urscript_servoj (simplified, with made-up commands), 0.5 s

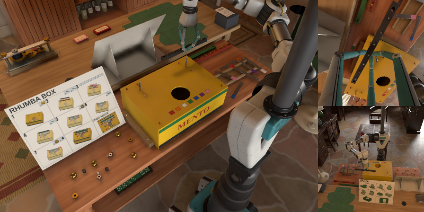R joints 100 50 -82 86 -88 103 46, 576 -245 992, 0 -1 -100, -99 15 0, 10, tips 0 -21 199, 6 3 197, -4 4 197. Torso joints 292. Base. Camera -116 549 1759, 49 -44 -76, -66 -75 0
servoj([1.7449, 0.8650, -1.4269, 1.5061, -1.5345, 1.7929, 0.8020])
rq_move(241)
set_thumb([0.000, -0.021, 0.199])
set_index([0.006, 0.003, 0.197])
set_middle([-0.004, 0.004, 0.197])
set_torso([0.292])
set_base([0.000, 0.000, 0.0000])

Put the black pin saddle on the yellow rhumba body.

servoj([1.7378, 0.5860, -1.4241, 1.4486, -1.5301, 1.7754, 0.9830])
rq_move(244)
set_thumb([0.000, 0.004, 0.190])
set_index([0.002, -0.012, 0.192])
set_middle([0.001, -0.015, 0.191])
